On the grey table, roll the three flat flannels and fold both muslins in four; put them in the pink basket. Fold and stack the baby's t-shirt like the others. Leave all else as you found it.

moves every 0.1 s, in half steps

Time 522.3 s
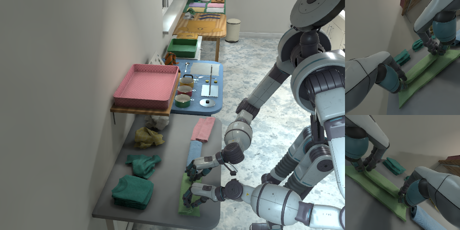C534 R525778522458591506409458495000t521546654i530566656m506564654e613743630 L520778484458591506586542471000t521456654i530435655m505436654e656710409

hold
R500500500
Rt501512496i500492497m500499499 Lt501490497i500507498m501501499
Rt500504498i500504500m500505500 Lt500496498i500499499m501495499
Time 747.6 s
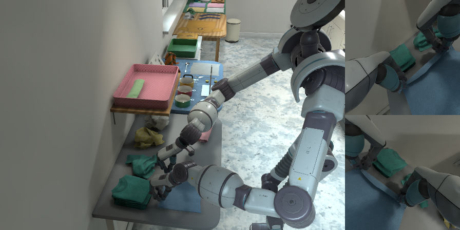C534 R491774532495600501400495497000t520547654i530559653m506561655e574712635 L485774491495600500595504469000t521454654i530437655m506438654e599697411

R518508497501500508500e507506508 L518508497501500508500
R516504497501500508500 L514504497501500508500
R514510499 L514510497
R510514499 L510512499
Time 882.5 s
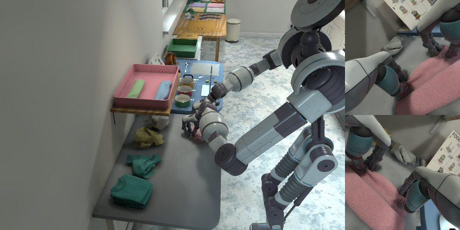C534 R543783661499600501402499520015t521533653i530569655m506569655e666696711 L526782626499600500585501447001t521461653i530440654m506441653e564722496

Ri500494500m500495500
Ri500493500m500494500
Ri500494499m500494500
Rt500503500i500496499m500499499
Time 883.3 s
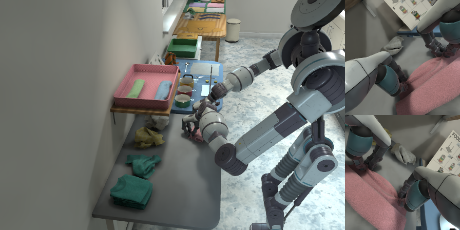C534 R543783661499600501402499520000t521539652i530559653m506561653e666696711 L526782626499600500585501447001t521461653i530440654m506441653e564722496

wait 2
Ri499496499
hold
Rm500498500
Rt501507499
hold
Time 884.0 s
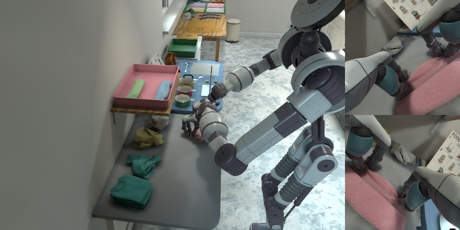C534 R543783661499600501402499520000t521540653i530558653m505560653e666696711 L526782626499600500585501447001t521461653i530440654m506441653e564722496

Rm501498500
R498502502t501508499 L500504498500500502500
R500496504502502502500 L502498500500502502500
R500488504502504502500t501508498m500498499 L502492500500504502500
R500484502500504502500t501508498 L502488500500504502500
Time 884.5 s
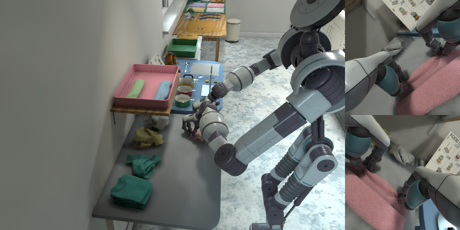C534 R542781662498600501402498522000t521544652i529557653m506558653e667696711 L526781626498600500584502446001t521461653i530439654m506441653e564722496

R500482500500504502500 L502486500500504502500
R502484502500504502500 L502484502500504502500
R502480502 L504480500
R502474500 L506474498e492490495
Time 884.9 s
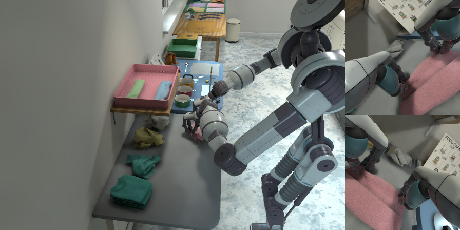C534 R543777662497600501403496524000t521544652i530558653m506558653e667695712 L527777626497600500583503444001t521461653i530439654m506441654e563721495

R504468496500498500500 L508472495500498500500e492490495
R506468496i500500499m500504500 L510468497500496500500e492492497
R506468496502496498500i500501499 L512470495
R506468496i500501499 L510468497500498498500
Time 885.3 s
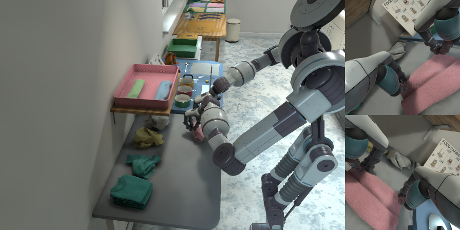C534 R544770661497600502403496522000t521544652i529557653m506561653e667691714 L529771625496600501584503446001t521461653i530439654m506441654e561720494

R504468496500496500500t501500500i500504501m500502501 L508468495500496498500
R506470498 L510468495
R506476500t501500500i501505501 L508474497500498500500
R504486498i501505501
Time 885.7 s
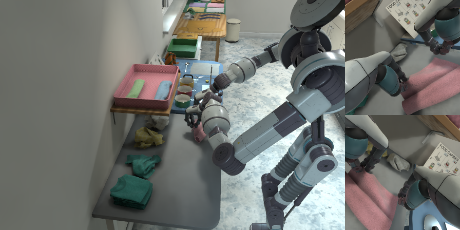C534 R545764661496600502402496521000t521542653i530558653m506563654e668686716 L530765624497600501585503447001t521461653i530439654m506441654e561719493

Rt501502500i500504501
hold
hold
hold
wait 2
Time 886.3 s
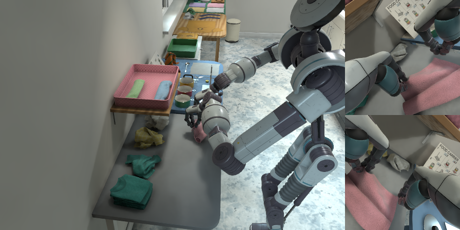C534 R545764661497600502402496521000t521542653i529558653m506563654e668686716 L530765624497600501585503447001t521461653i530439654m506441654e561719493

hold
R496504502500498498500 L492508503
R490508505 L484514505500500498500
R484510505498500496500 L480518507498500496500
R484510505 L480518507
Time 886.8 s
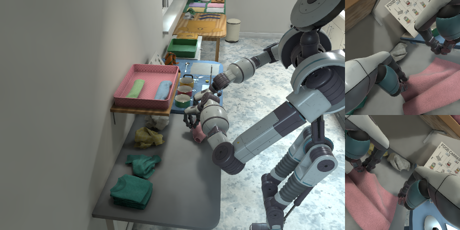C534 R543766661498600501402498520000t521542653i529558653m506563654e666687716 L528767625498600500585502447001t521461653i530439654m506441653e560719495

R484510507498500496500 L482518507500500498500
R488512505 L482520505500500496500e495496508
R488510503500500498500 L484520505e495494508
R488510505500500498500 L484522505498500498500
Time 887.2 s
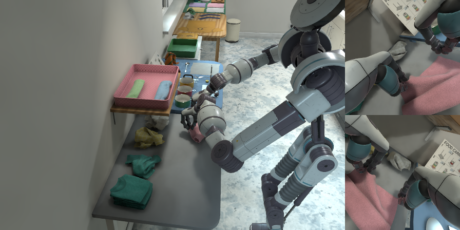C534 R540768662500600500402500520000t521542653i529558653m506563654e664690715 L524771626500600499585499447001t521461653i530440654m506441653e559718497

R488510507498500496500 L488524505500500496500
R490512505 L486524505
R488512505 L486522505500500498500
R488510503500500498500 L486522505498500498500
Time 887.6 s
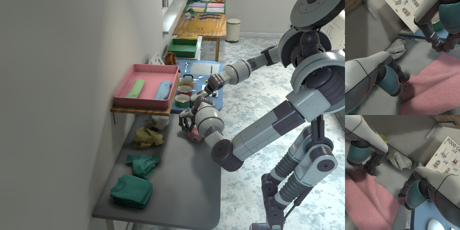C534 R538770663502600499402502520000t521542653i529558653m506563654e662691714 L522775627502600499585497447001t521461653i530440654m506441653e560719499

R490506503500500496500 L488520505
R494506504 L490518503500500498500
R496506502498500498500 L494516502500500498500
R496506500498500498500 L496514500500500498500
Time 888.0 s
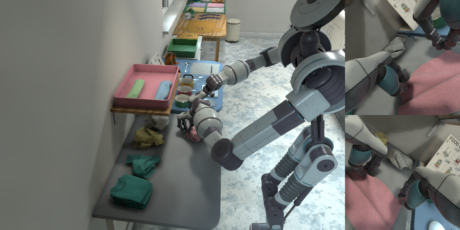C534 R537771664504600499402505520000t521542653i529558653m506563654e661693713 L519779628504600498585495447001t521461653i530440654m506441653e560719501

L498508502500500498500
hold
hold
hold
Ri501507502m500501500 Lm500501500
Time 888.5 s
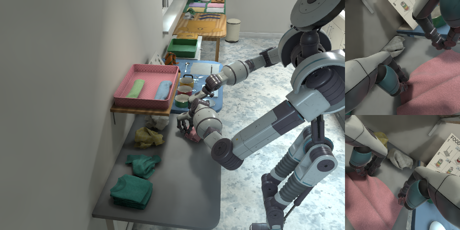C534 R536772664505600498402505520000t521542653i529558653m506563654e660693713 L519780628505600498585495447001t521461653i530440654m506441653e560719501

Rt501499500i501509502m500505501 L500502500t501494499i500499500m500496501
Rt501495500i500516502m500513501 Lt501500500i500485503m500486501
Rt501492500i500516500m500514500 Lt500504500i500481501m500485500
Ri500516500m500513500 Lt500506501i500483500m500487500
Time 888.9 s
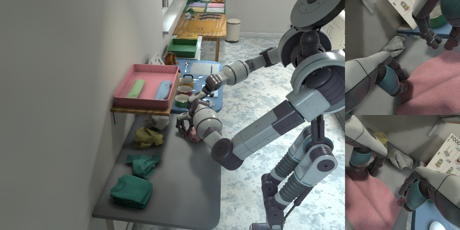C534 R536772664505600498402505520017t522537653i530573654m506576654e660693713 L519781628505600498585495447017t521463653i530424656m506427654e560719501

Ri500511500 Lt500504500m500490500
Rt500499500 Li500497499
hold
hold
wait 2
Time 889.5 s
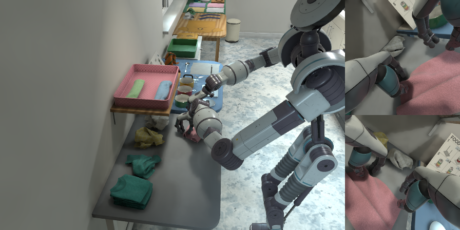C534 R536772664505600498402505520026t522535653i530581655m506582655e660693713 L519781628505600498585495447026t522465653i530419654m506419654e560719501

R496502502 L500490500
R492504505 L500482500500500502500
R490506505500500502500 L498476500
R492506503 L500478500e490490497
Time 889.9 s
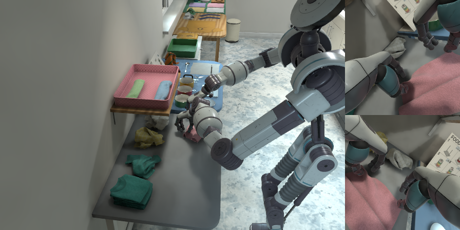C534 R535773665504600498402505520026t522535653i530581655m506582655e660694712 L519777628504600498585495447026t522465653i530419654m506419654e560719501

R492504503502500502500 L500476500
R494502502502500502500 L504478500500500502500
R514498495502500504500e510490505 L518484493502500504500
R535494486502500506500e527480510 L535488486502500506500
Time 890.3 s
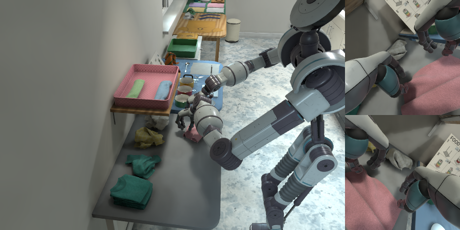C534 R536773664503600500402503520026t522535653i530581655m506582655e660694712 L521773627502600499585498447026t522465653i530419654m506419654e559718499

R547490481503500508500e535476512 L547490481502500506500
R549490479503500508500 L549490483503500508500
R547492483502500506500 L547492483503500508500
R545492483502500506500 L545492483502500506500
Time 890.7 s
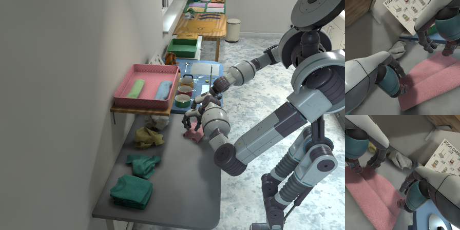C534 R545771661497600501402497520026t522535653i530581655m506582655e667689715 L531771624497600501585503447026t522465653i530419654m506419654e562720494

R545492483502500506500 L547492483502500506500e512512477
R545492481502500506500 L545492483502500506500e509508479
R529496488 L529496488e507506487
hold
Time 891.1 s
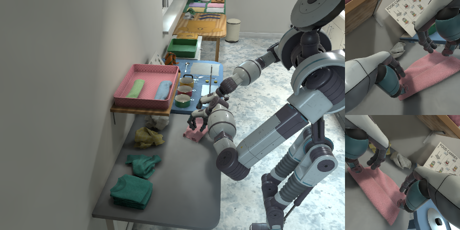C534 R552769658493600503402493520026t522535653i530581655m506582655e673686716 L538769621493600503585507448026t522465653i530419654m506419654e565723489

R500502500
hold
R498500500500500500500
R500498500
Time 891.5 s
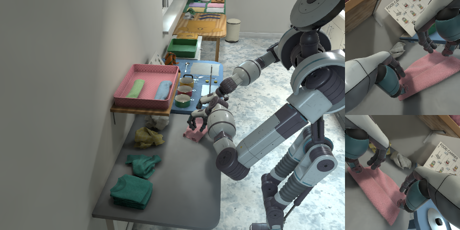C534 R552769658494600503402493520026t522535653i530581655m506582655e673686716 L538770621494600502585507448026t522465653i530419654m506419654e565723489

R500502500500502500500t500498500i500502500m500502500 L498502500498502498500t500502500i500498500m500498500
R498508500498508496500 L490508505498506496500
R496514500498510494500 L482510507498510494500
R494514500497512492500 L480512507498512494500
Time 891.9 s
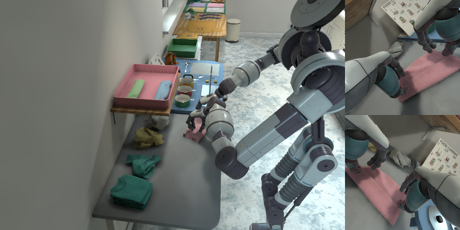C534 R552771658497600502403496525030t522533653i530583655m506583655e672688715 L536771622497600501582503443029t521467653i530417654m506417654e564721490

R496514500497512492500 L478510507498512494500
R496512500496512494500 L480512507497512492500
R496512500496512494500 L482510507497512492500
R496512500498512494500 L482510507497512492500
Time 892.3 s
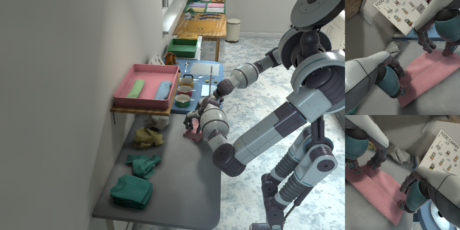C534 R551774658501600499406501534030t522533653i530583655m506584655e670693713 L532774623501600498577498436029t521467653i530417654m506417654e561719491

R496514500498508494500 L484512505498508494500
R498514502498504494500 L490514503498504496500
R500514502498502494500 L498514500498502496500
R500512502498500496500 L500512500498500496500
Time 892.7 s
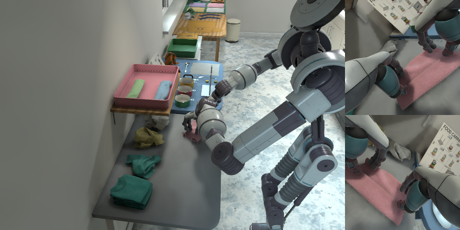C534 R551777658505600497407506536030t522533653i530583655m506584655e669696711 L531776624505600496575494434029t521467653i530417654m506417654e559717492

R498514500498500496500 L498514500498500494500
R498514500498500496500 L500516500498500494500e494496506
R498514500498500496500 L498514500498500496500
R500514502498500496500 L498514500498500496500
